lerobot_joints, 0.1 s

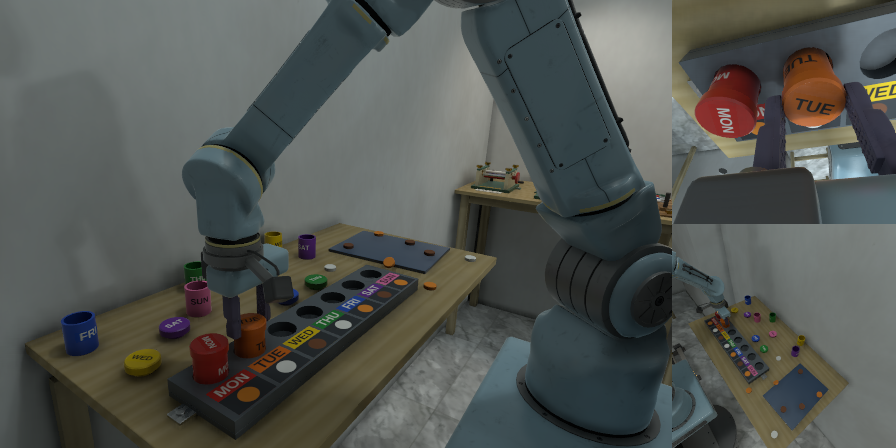R joints -49 29 -17 112 -1 47 13, 434 268 69, 1 -1 -100, 0 -100 1, 41. Torso joints 482. Base. Camera 73 586 343, 54 -79 -28, -82 -57 3
{"j1.pos": -48.7, "j2.pos": 28.7, "j3.pos": -16.8, "j4.pos": 112.2, "j5.pos": -1.0, "j6.pos": 47.3, "j7.pos": 12.7, "grip.pos": 57, "t1.pos": 481.7, "forward.pos": 0.0, "left.pos": 0.0, "turn_left.pos": 0.0}

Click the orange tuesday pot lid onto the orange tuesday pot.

{"j1.pos": -48.4, "j2.pos": 27.7, "j3.pos": -16.7, "j4.pos": 111.8, "j5.pos": -1.6, "j6.pos": 48.8, "j7.pos": 12.2, "grip.pos": 45, "t1.pos": 481.2, "forward.pos": 0.0, "left.pos": 0.0, "turn_left.pos": 0.0}
